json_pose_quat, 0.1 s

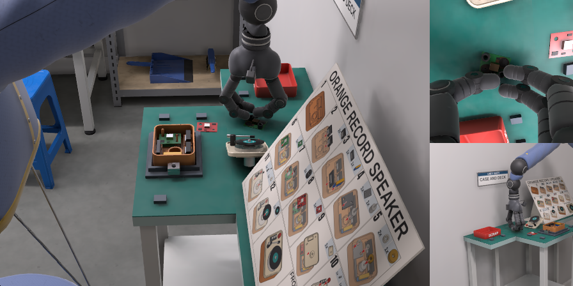R 645 152 810, 0 0 -100, -96 27 0, 1, tips 0 -14 158, 15 12 161, -15 7 158. Camera 510 -900 1505, 4 81 -59, 100 -5 0
{"arm": {"position": [0.645, 0.152, 0.810], "rotation": [0.000, -0.604, 0.797, 0.003], "gripper": 0.001, "thumb": [0.000, -0.014, 0.158], "index": [0.015, 0.012, 0.161], "middle": [-0.015, 0.007, 0.158]}}

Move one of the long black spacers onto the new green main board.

{"arm": {"position": [0.645, 0.152, 0.821], "rotation": [0.000, -0.606, 0.796, 0.003], "gripper": 0.000, "thumb": [0.000, -0.008, 0.155], "index": [0.015, 0.004, 0.157], "middle": [-0.015, 0.005, 0.157]}}
